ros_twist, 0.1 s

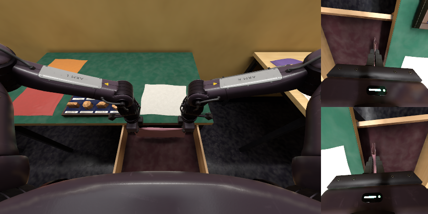R 392 -129 812, 0 0 -100, -100 -1 0, 8. L 390 130 811, 0 0 -100, 100 1 0, 2. Base. Head 0 54. Camera 128 0 1389, 58 0 -82, 0 -100 0

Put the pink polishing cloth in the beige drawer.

right_twist: {linear: {x: -0.044, y: -0.001, z: -0.051}, angular: {x: 0.00, y: 0.00, z: 0.00}}
right_gripper: {position: 0.004}
left_twist: {linear: {x: -0.043, y: -0.002, z: -0.050}, angular: {x: 0.00, y: 0.00, z: 0.00}}
left_gripper: {position: 0.001}
cmd_vel: {linear: {x: 0.000, y: 0.000}, angular: {z: 0.00}}
head: {pan: 0.00, tilt: 0.00}
